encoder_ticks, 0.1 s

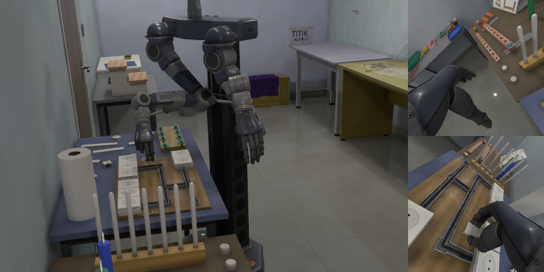R joints 69 -40 -74 111 -5 -80 -65, 333 37 86, 0 0 -100, 51 86 0, 23, tips 15 27 124, 24 65 125, 6 65 125, -10 42 56, -22 41 51. L joints 105 28 -49 120 16 -99 16, 268 538 215, 0 0 -100, -50 -87 0, 96, tips 15 12 123, 21 -106 124, 4 -106 125, -13 -107 122, -28 -104 102. Torso joints 651. Base. Camera 1233 1578 772, -58 -75 -33, -78 62 -6
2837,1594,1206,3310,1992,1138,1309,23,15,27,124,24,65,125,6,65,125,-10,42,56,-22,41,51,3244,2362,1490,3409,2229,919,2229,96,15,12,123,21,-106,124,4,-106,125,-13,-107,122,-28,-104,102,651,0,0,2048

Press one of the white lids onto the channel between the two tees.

2842,1551,1134,3237,1917,1207,1368,8,16,46,119,23,55,123,6,55,121,-11,42,57,-21,41,51,3245,2359,1488,3409,2227,921,2228,96,15,12,123,21,-106,124,4,-106,125,-13,-107,122,-28,-104,102,652,0,0,2048
